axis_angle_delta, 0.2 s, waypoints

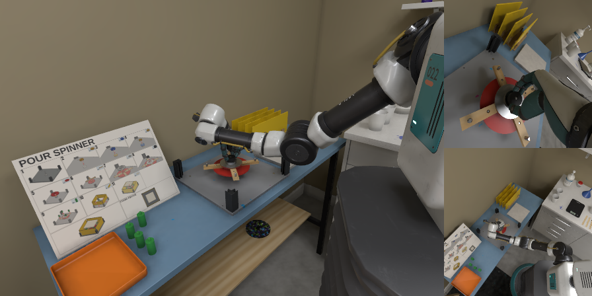R 469 -512 100, 1 0 -100, -45 -89 -1, 28, tips 16 25 124, 24 67 125, 6 69 125, -10 43 56, -22 41 51. Base. Camera 229 357 573, 27 -86 -44, -96 -28 -5

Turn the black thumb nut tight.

position: -0.3 0.0 0.1; rotation: 0.00 0.04 -1.00 16.2; gripper: 1.3; thumb: -0.2 1.7 -0.5; index: -0.2 -0.9 -0.2; middle: 0.0 -0.9 -0.3; ring: 0.0 -0.1 0.0; little: 0.1 0.0 0.1
base: 0.0 0.0 0.0
